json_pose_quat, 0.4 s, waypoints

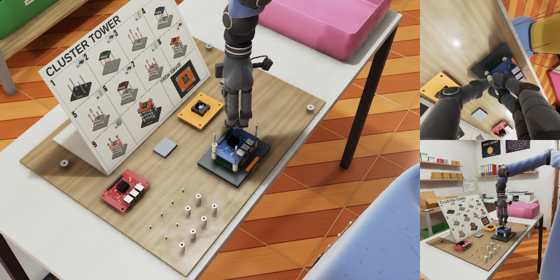R 596 -73 90, -18 17 -97, -91 35 23, 0, tips 0 -13 176, 15 14 179, -15 7 176. Camera -79 463 1088, 51 -35 -78, -57 -82 0
{"arm": {"position": [0.596, -0.073, 0.090], "rotation": [0.027, 0.557, -0.821, -0.123], "gripper": 0.000, "thumb": [0.000, -0.013, 0.176], "index": [0.015, 0.014, 0.179], "middle": [-0.015, 0.007, 0.176]}}

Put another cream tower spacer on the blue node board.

{"arm": {"position": [0.596, -0.072, 0.130], "gripper": 0.015, "thumb": [0.000, -0.021, 0.176], "index": [0.015, 0.022, 0.178], "middle": [-0.015, 0.017, 0.177]}}
